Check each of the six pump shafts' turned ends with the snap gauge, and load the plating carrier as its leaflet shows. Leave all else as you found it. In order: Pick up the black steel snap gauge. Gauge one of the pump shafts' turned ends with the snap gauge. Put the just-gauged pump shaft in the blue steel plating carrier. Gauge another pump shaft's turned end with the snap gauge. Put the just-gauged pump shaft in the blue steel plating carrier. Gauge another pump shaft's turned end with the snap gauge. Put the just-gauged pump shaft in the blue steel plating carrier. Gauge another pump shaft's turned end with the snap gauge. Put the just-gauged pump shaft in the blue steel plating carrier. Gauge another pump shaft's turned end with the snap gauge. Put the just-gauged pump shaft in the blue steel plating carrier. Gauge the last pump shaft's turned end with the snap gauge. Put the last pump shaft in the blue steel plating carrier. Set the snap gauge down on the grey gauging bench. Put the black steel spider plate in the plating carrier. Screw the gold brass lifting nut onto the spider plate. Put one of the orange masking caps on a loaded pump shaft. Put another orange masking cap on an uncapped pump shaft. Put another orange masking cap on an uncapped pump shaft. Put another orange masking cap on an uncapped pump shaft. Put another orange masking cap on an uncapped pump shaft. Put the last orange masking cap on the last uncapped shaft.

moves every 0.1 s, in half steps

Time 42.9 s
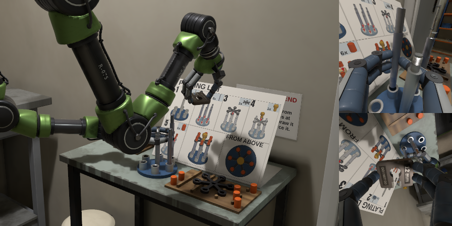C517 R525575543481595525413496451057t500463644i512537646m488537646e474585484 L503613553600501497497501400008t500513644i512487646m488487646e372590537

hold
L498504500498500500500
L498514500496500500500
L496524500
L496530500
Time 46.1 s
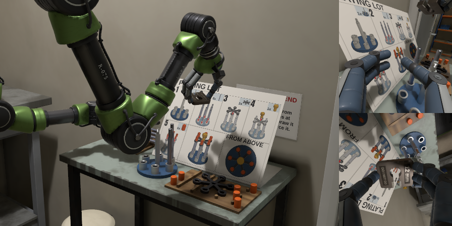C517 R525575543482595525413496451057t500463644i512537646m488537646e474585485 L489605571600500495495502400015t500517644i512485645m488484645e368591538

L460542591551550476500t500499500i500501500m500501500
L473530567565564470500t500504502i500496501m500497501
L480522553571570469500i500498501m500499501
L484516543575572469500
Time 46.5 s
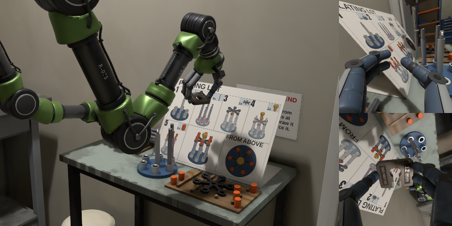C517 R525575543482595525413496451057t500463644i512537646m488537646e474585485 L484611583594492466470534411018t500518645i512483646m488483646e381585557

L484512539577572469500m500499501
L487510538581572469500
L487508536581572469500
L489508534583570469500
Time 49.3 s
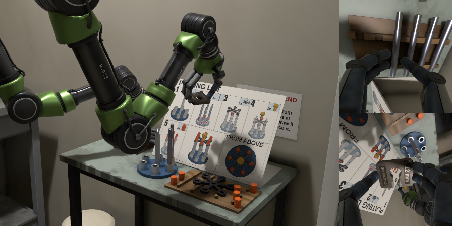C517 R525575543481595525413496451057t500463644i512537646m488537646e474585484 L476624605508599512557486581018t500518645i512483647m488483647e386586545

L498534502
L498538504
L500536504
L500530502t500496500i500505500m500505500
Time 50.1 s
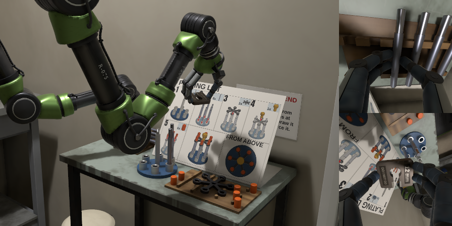C517 R525575543482595525413496451057t500463644i512537646m488537646e474585484 L477632606509599512558486580012t500516646i512487647m488488647e385586545

Lt500482491i500514494m500513494
Lt500472484i500521490m500520490
Lt500471483i500523489m500522489
Lt500473485
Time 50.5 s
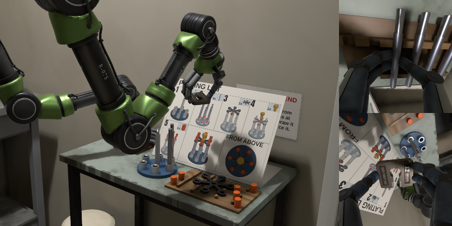C517 R525575543481595525413496451057t500463644i512537646m488537646e474585484 L477632606509599512558486580008t500513644i512488647m488488647e385586545

L498498500i500524488
L498486500m500523488
L498472498498498500500
L496462494492490500500
L492462488482480501500
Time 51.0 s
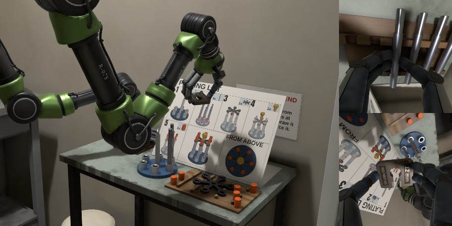C517 R525575543481595525413496451057t500463644i512537646m488537646e474585484 L477630606508599510557487581008t500513644i512488647m488488647e386586545

R496496498 L487468477466462503500
L485474471450448504500
L483480467438434504500
L483484467432428503500
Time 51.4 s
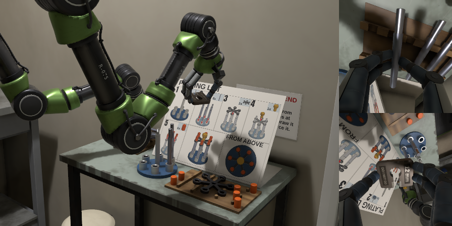C517 R525575543481595525413496451057t500463644i512537646m488537646e474585484 L475626602507599490536507593008t500513644i512488647m488488647e390584549

L483484465430424505500
L485484463430424505500
L485484461430422505500
L488484459428422505500
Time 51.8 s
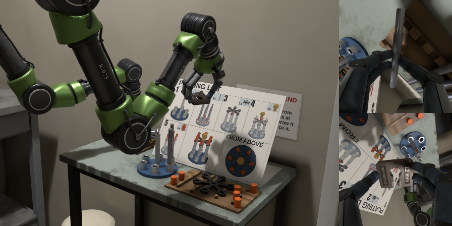C517 R525575543481595525413496451057t500463644i512537646m488537646e473585484 L473624595516590459497542591008t500513644i512488647m488488647e394581554

L490482460428422505500
L494480460428424505500
L497480462428424505500
L499478462428424505500
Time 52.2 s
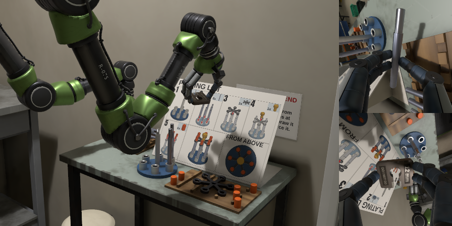C517 R525575543481595525413496451057t500463644i512537646m488537646e473585484 L473621588536570438464571560008t500513644i512488647m488488647e392580558

L503476462428424505500
L507474462428422505500
L513472462428424503500
L517470465428424503500
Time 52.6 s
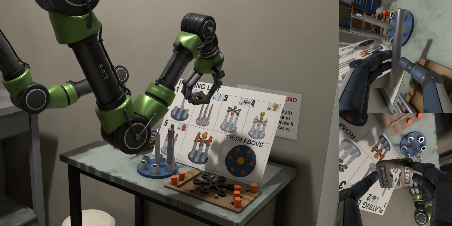C517 R525575543481595525413496451057t500463644i512537646m488537646e473585484 L475617582562547436447584510008t500513644i512488647m488488647e387583557

L521466467428424503500
L527462469428424503500
L531462469428424503500t500475487
L537458469428422503500
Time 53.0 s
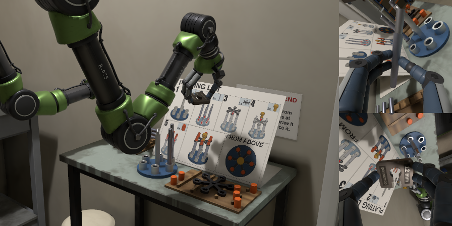C517 R525575543481595525413496451057t500463644i512537646m488537646e473585484 L480611578584527453452577457008t500513644i512488647m488488647e379587551

L541456470426422503500
L547452470426424503500
L559446468428424503500
L575438463432428503500
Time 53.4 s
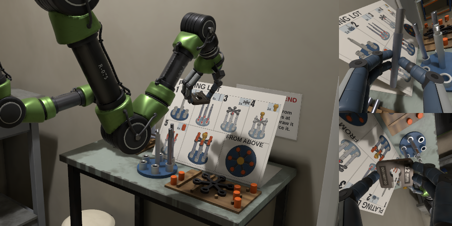C517 R525575543481595525413496451057t500463644i512537646m488537646e474585484 L488604574597516484477551417008t500513644i512488647m488488646e372590542

L594428454446442502500
L608422442462460501500
L609428432
L599440428490490498500
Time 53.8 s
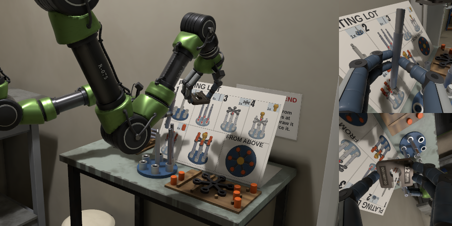C517 R525575543482595525413496451057t500463644i512537646m488537646e474585485 L504594567598517505500528404008t500513644i512488647m488488647e374590539

L575460433
L552472444
L527484463
L513490478
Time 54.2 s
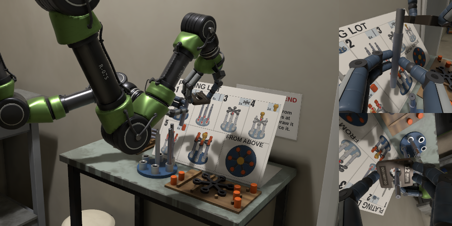C517 R525575543481595525413496451057t500463644i512537646m488537646e474585485 L514589558598517507502527404008t500513644i512488647m488488647e379589539

hold
hold
hold
hold
R492492510
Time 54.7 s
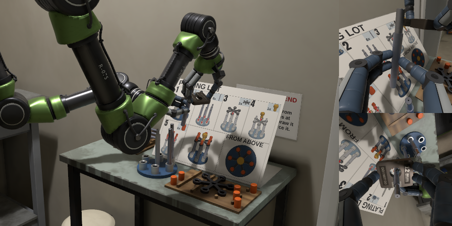C517 R525575543481595525413496451057t500463644i512537646m488537646e473585484 L515589557598516507502527404008t500513644i512488647m488488647e380589539

R487488520
R483486525 L496498500
R481486527
R483488523
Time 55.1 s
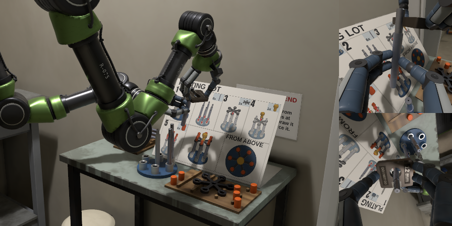C517 R523573546482595525413496451057t500463644i512537646m488537646e474584487 L515589557598516507502527404008t500513644i512488647m488488647e380589539

R485490519
R489492514 Li500525487m500524487
hold
hold
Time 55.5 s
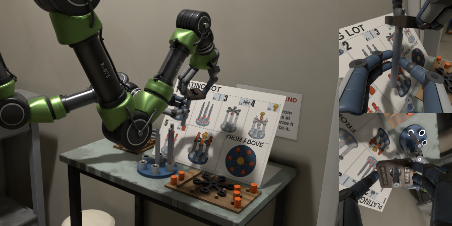C517 R522573549481595525413496451057t500463644i512537646m488537646e474583488 L515589557598516507502527404008t500513644i512488647m488488646e380589539

hold
R500498492
R505502484 L496496502
R509504474 L487494514
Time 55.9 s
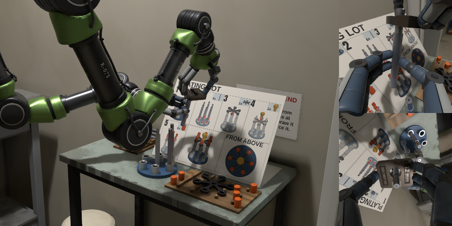C517 R523573548481595525413496451057t500463644i512537646m488537646e474584488 L515589557598516507502527404008t500513644i512488647m488488646e380589539

R511506470 L475496529498500498500
R511508470500498500500 L452512544490502494500
R509508474 L432534553482504487500
L414566547477506483500
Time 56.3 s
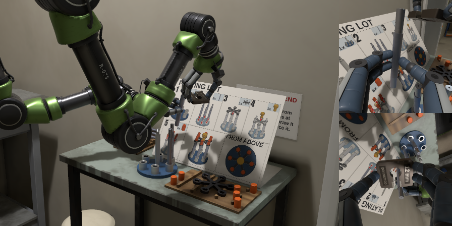C517 R525575543481595525413496450057t500463644i512537646m488537646e474584485 L508591563599513505502522402008t500513644i512488647m488488646e377589539

R500500490 L407590530473508481500
L414602503473508481500
L429602481473508481500
L451582470479506485500
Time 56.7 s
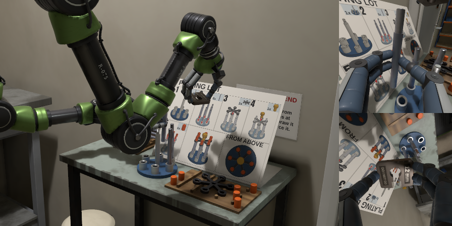C517 R525575543481595525414496450057t500463644i512537646m488537646e474585484 L496607564600504499498507400008t500513644i512488647m488488646e368591537

L469562471484504489500
L483536479
L490518488
hold
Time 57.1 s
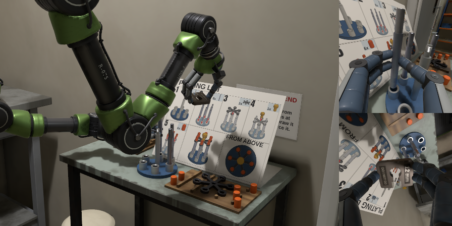C517 R525575542481595525414496450057t500463644i512537646m488537646e474585484 L493613561600500497497502400008t500513644i512488647m488488646e366591536

hold
Lt500476488
hold
L498498500498500500500
L498504498498500498500
L498514498496500498500
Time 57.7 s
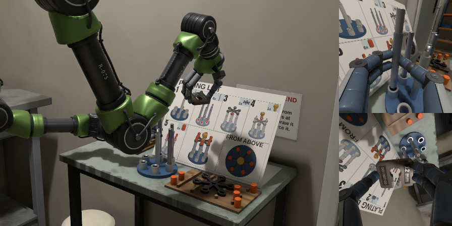C517 R525575542481595525414496450057t500463644i512537646m488537646e474585484 L493613561600500497497501400008t500513644i512488647m488488646e366591536

L498522498
L498530498
L498534500
L498536500
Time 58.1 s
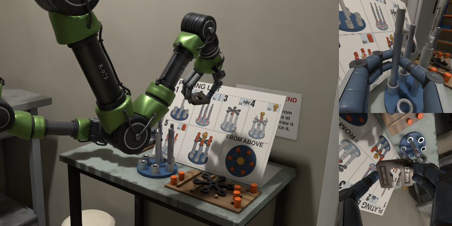C517 R525575543481595525414496450057t500463644i512537646m488537646e474585484 L493617561600499497497500400008t500513644i512488647m488488646e368591536

L498526500
hold
hold
L496500498
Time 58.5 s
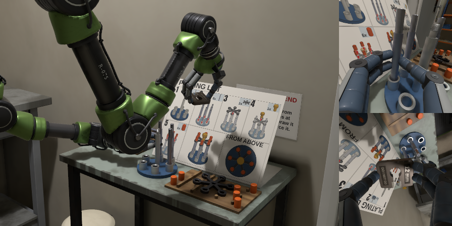C517 R525575543481595525414496450057t500463644i512537646m488537646e474585484 L493621561600499497497500400008t500513644i512488647m488488646e369591537

hold
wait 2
Lt500481492i500519491m500519491
L494498500t500494498i500507498m500507498
Lt500501500i500499500m500499500
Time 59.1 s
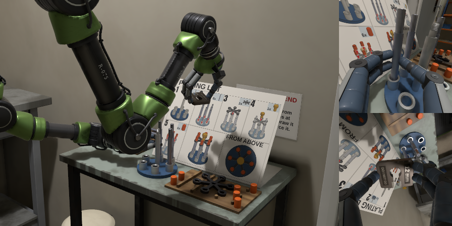C517 R525575543481595525414496450057t500463644i512537646m488537646e474585484 L493621561600499497497500400009t500514645i512488647m488488647e369591537

L492498500t500502500i500498500m500498500
L484498499502500498500t500502499i500497499m500497499
L472498501508498496500t500503499i500496499m500496499
L466496507526498493500i500497500m500497500
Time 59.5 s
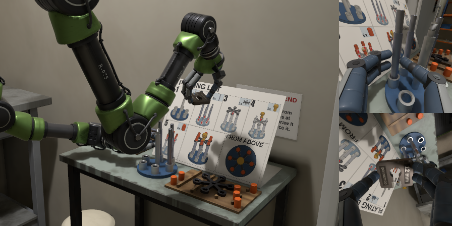C517 R525575542481595525414496450057t500463644i512537646m488537646e474585484 L491621561600499497497501400015t500517644i512485646m488485646e367591536

L465492513549498488500t500502501i500496501m500496501
L467488519573500485500t500502501i500497500m500497500
L469488525591502481500t500501501i500498500m500499500
L471486529601504480500
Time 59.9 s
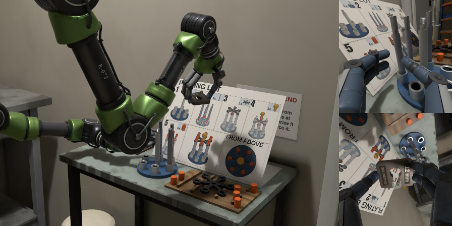C517 R525575542481595525414496450057t500463644i512537646m488537646e474585484 L486619563600492496499533406021t500519645i512481647m488481646e363592534

L475486533607508480500
L475486535609510482500
L476486539609514484500i500501500
L476486543609516488500
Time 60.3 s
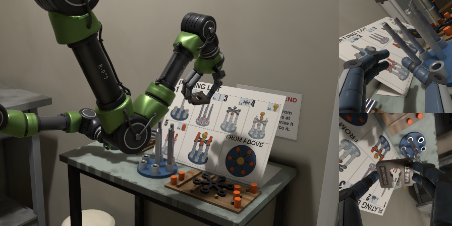C517 R525575543481595525414496450057t500463644i512537646m488537646e474585484 L482617569598487485501579439021t500520645i512481647m488481646e362592534

L478484547606518490500
L482486549606520494500
L484486551606522496500
L486486553606526500500
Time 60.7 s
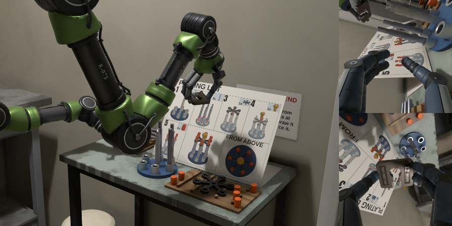C517 R525575543481595525414496450057t500463644i512537646m488537646e474585484 L479616576595496469502600492021t500520645i512482647m488481646e363592536

L488486556606528504500
L490488556606530508500
L492488556604532512500
Rt500531493 L494488558603534516500t500497499i500503499m500503499
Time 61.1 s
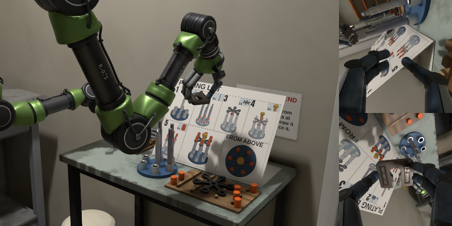C517 R525575543481595525414496450057t500463644i512537646m488537646e474585484 L478614584589519458503588547021t500520645i512482647m488481646e366591539

L496490558601536520500t500501500i500501500m500500501
L500492558599540524500t500497499i500503499m500503499
L502496556597542530500t500502500i500499500m500499500
L506498554595542534500t500498500i500502500m500502499
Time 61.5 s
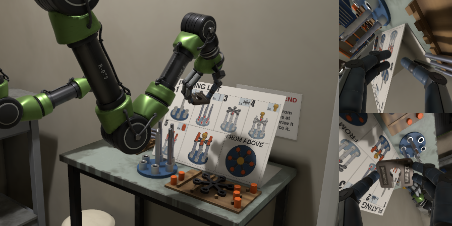C517 R525575543481595525414496450057t500462645i512537646m488537646e474585484 L478614593575552460509553584018t500518644i512484646m488483646e371590543

L506500554593544538500t500495499i500504499m500504499
L510502550590546544500t500490497i500507498m500508498
L510506548586546547500t500502501i500498501m500498501
L512510547582546553500t500505502
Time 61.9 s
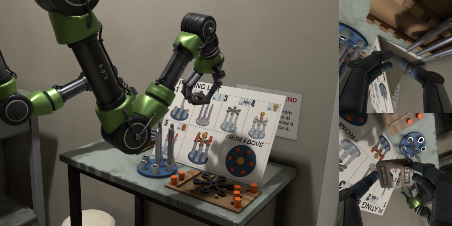C517 R525575543481595525414496450057t500462645i512537646m488537646e474585484 L479616602552582477525511596008t500513643i512488645m488488645e378588546

L514514545578546557500
L514520543568544559500
L515526537556538554500
L513530529538528546500i500499500
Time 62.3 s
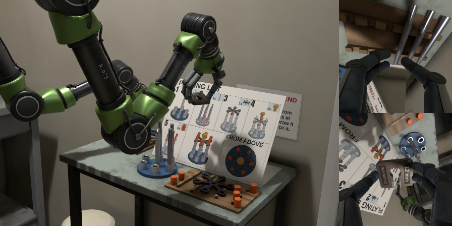C517 R525575542481595525414496450057t500462645i512537646m488537646e474585484 L480619609522597503548487587018t500518645i512483647m488483647e387585548

L509530520523520533500
L504522512511510520500
hold
hold
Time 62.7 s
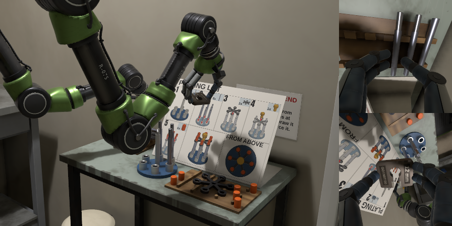C517 R525575543481595525414496450057t500462645i512537646m488537646e474585484 L481624612508599511557486581019t500518645i512483647m488483647e392583549

hold
hold
L500510500
R498498500 L500522502500502498500
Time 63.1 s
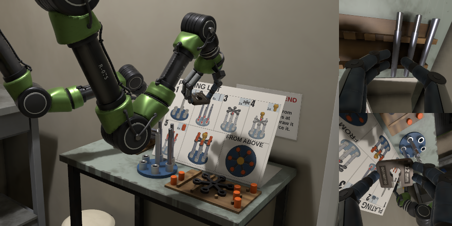C517 R525575542481595525414496450057t500462645i512537646m488537646e474585484 L481624612508599512557486581019t500518645i512483647m488483647e392583549

L502532504
L500536504
L500534502
L500530502t500496500i500505500m500504500
